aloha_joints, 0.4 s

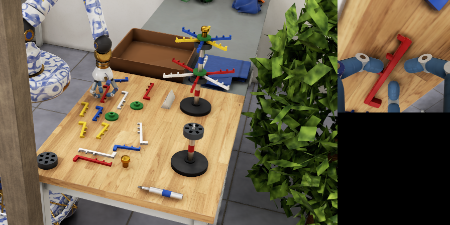R joints -67 48 -42 133 76 31 135, 342 156 8, -1 -1 -100, -99 -13 1, 33, tips 0 -25 132, 21 13 133, -22 12 133. Torso joints 588. Base. Camera 1036 -1544 1132, -18 82 -55, 96 27 7
[-1.173, 0.837, -0.734, 2.317, 1.321, 0.537, 2.358, 0.24, 0.000, -0.025, 0.132, 0.021, 0.013, 0.133, -0.022, 0.012, 0.133, 0.588, 0.000, 0.000, 0.000]

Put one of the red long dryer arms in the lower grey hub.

[-1.149, 0.855, -0.705, 2.313, 1.365, 0.522, 2.317, 0.24, 0.000, -0.025, 0.132, 0.021, 0.013, 0.133, -0.022, 0.013, 0.132, 0.588, 0.000, 0.000, 0.000]
